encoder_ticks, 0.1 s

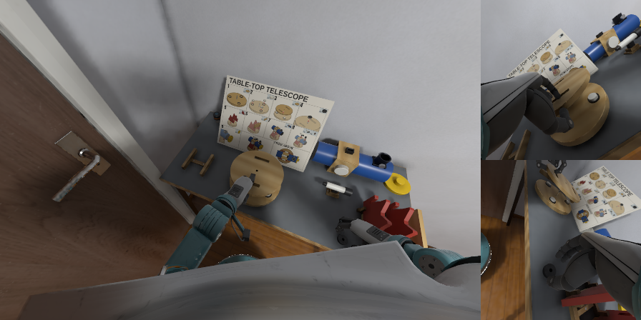R joints -57 31 22 124 59 -33 -33, 185 -370 45, 0 0 -100, 94 34 0, 43, tips 15 18 124, 24 76 125, 6 76 125. L joints -3 2 -41 106 -10 -37 12, 374 -71 84, 29 -30 -91, -78 47 -41, 15, tips 18 -28 105, 17 -71 110, 7 -45 63. Torso joints 332. Base. Camera 130 -9 653, 55 -7 -83, -13 -99 0
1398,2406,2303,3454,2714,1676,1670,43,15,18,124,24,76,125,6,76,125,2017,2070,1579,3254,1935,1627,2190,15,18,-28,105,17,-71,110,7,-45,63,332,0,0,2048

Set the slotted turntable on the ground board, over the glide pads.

1398,2406,2303,3454,2714,1676,1670,43,15,18,124,24,76,125,6,76,125,2003,2076,1585,3224,1923,1697,2197,0,18,-42,102,21,-49,94,7,-45,63,332,0,0,2048
